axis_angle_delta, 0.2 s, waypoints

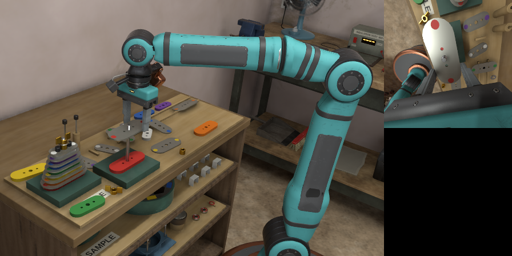R 463 313 158, 0 0 -100, 100 10 0, 58. Camera -362 1136 772, 53 -71 -47, -76 -64 10

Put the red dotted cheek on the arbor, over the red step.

position: 0.0 0.0 -1.5; gripper: 5.0
